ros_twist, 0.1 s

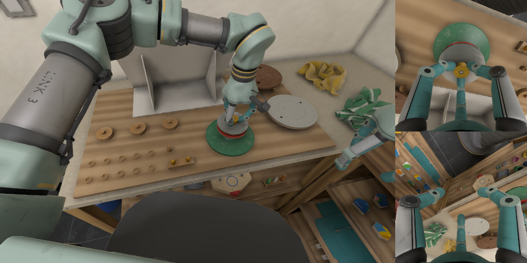R 325 -297 1048, 0 0 -100, 66 75 0, 72, tips 0 -43 146, 38 22 146, -38 22 146. L 495 -51 963, 0 -1 -100, -92 40 0, 26, tips 0 21 147, 18 -10 146, -18 -11 146. Base. Head 8 50. Camera 102 8 1356, 63 9 -77, 14 -99 0

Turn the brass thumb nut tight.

right_twist: {linear: {x: 0.000, y: 0.000, z: 0.000}, angular: {x: 0.00, y: 0.00, z: 0.00}}
right_gripper: {position: 0.072}
right_thumb: {thumb_x: 0.000, thumb_y: 0.000, thumb_z: 0.000}
right_index: {index_x: 0.000, index_y: 0.000, index_z: 0.000}
right_middle: {middle_x: 0.000, middle_y: 0.000, middle_z: 0.000}
left_twist: {linear: {x: 0.000, y: 0.000, z: 0.000}, angular: {x: 0.00, y: 0.00, z: 0.00}}
left_gripper: {position: 0.011}
left_thumb: {thumb_x: 0.000, thumb_y: 0.013, thumb_z: 0.002}
left_index: {index_x: 0.011, index_y: -0.011, index_z: 0.011}
left_middle: {middle_x: -0.010, middle_y: -0.014, middle_z: 0.004}
cmd_vel: {linear: {x: 0.000, y: 0.000}, angular: {z: 0.00}}
head: {pan: 0.00, tilt: 0.00}
